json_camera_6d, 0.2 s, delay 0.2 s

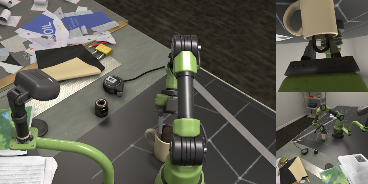R 91 114 1360, -10 99 -4, 99 10 -4, 39. Camera 1145, 4 -72 -70
{"arm": {"position": [0.091, 0.114, 1.360], "rotation": [0.032, 0.044, 0.999, 0.994, 0.102, -0.037], "gripper": 0.039}}

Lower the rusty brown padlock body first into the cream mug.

{"arm": {"position": [0.091, 0.117, 1.363], "rotation": [0.033, 0.042, 0.999, 0.994, 0.102, -0.037], "gripper": 0.030}}
